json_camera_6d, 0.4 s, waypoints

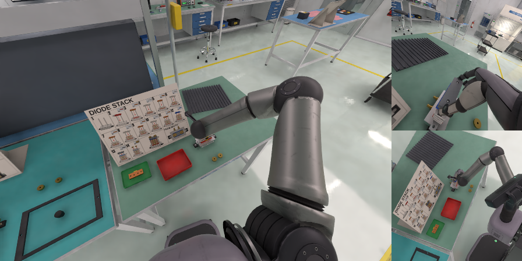R 53 -15 703, -23 22 95, 87 -39 30, 49, tips 12 -2 105, 12 81 106, 6 38 53, -9 35 48. Base. Head -18 52. Camera 672, 0 -61 -79
{"arm": {"position": [0.053, -0.015, 0.703], "rotation": [-0.436, -0.894, 0.101, 0.871, -0.391, 0.299], "gripper": 0.049, "thumb": [0.012, -0.002, 0.105], "index": [0.012, 0.081, 0.106], "middle": [0.006, 0.038, 0.053], "ring": [-0.009, 0.035, 0.048]}, "base": [0.000, 0.000, 0.000], "head": [-0.315, 0.908]}

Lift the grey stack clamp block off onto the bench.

{"arm": {"position": [0.053, -0.022, 0.693], "rotation": [-0.437, -0.894, 0.100, 0.870, -0.392, 0.299], "gripper": 0.034, "thumb": [0.013, 0.021, 0.106], "index": [0.013, 0.059, 0.107], "middle": [0.006, 0.038, 0.053], "ring": [-0.009, 0.036, 0.047]}, "base": [0.000, 0.000, 0.000], "head": [-0.314, 0.905]}
